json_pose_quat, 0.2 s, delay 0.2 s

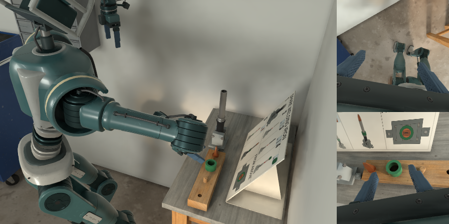R 439 -268 109, 62 -43 -66, -57 -82 -1, 64. L 320 266 396, 0 0 -100, 0 -100 0, 110. Base. Camera -70 -976 894, 38 73 -57, 88 -48 -1
{"right": {"position": [0.439, -0.268, 0.109], "rotation": [0.118, 0.867, -0.277, 0.398], "gripper": 0.064}, "left": {"position": [0.320, 0.266, 0.396], "rotation": [0.000, 1.000, 0.000, 0.000], "gripper": 0.110}, "base": [0.000, 0.000, 0.000]}

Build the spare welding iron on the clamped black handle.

{"right": {"position": [0.461, -0.283, 0.074], "rotation": [0.120, 0.867, -0.272, 0.401]}}
